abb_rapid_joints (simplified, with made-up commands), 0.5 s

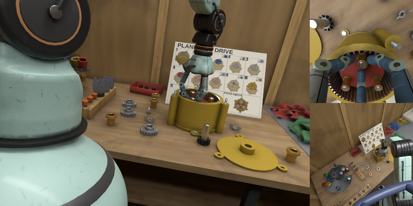R joints 35 31 103 8 40 -69, 390 -286 111, 0 1 -100, 88 47 0, 28, tips 0 -22 146, 18 11 146, -19 11 147. Torso joints 268. Base. Camera -333 -211 342, 93 7 -35, 12 -99 12
MoveAbsJ [35.1,30.9,103.0,8.1,39.8,-69.1], v10, fine, tool0;
g_MoveTo 27.7;
Set_thumb [0.0,-22.4,146.5];
Set_index [18.1,10.5,146.1];
Set_middle [-19.1,11.1,147.0];
Set_torso [268.2];
Set_base [0.0,0.0,0.0];

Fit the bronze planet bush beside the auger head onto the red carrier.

MoveAbsJ [35.2,30.0,103.0,7.9,40.8,-69.0], v10, fine, tool0;
g_MoveTo 33.9;
Set_thumb [0.0,-23.6,146.5];
Set_index [25.0,13.7,147.2];
Set_middle [-20.2,11.8,147.0];
